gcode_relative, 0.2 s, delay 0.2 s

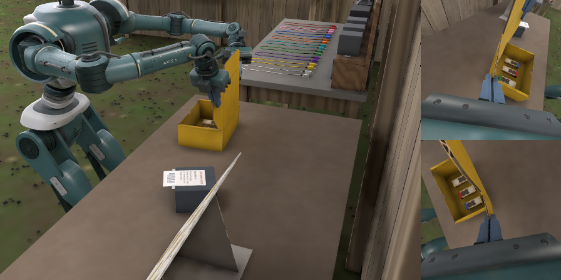R 570 -96 194, 11 36 -93, 97 -24 2, 2. L 564 220 169, 25 -78 -58, -96 -29 -2, 2. Base. Camera 912 -1336 747, -25 85 -47, 96 28 1

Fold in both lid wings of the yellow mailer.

T1 G91 G1 X-8.1 Y3.1 Z-1.4 A0.9 B-0.7 C-8.4 S0.0
T2 G91 G1 X-8.8 Y-3.4 Z-0.6 A-0.3 B-1.1 C7.9 S0.0
